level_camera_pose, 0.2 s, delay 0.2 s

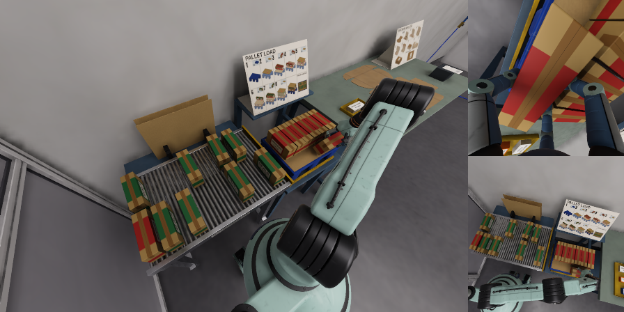R 544 679 600, -15 96 23, -50 -28 82, 52, tips 0 -52 146, 19 16 144, -21 15 144. Base. Head -31 55. Camera 748, 0 82 57, 100 0 0
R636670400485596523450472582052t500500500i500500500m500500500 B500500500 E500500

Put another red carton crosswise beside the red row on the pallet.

R636670401486596524450473582037t500541488i498474492m502476493
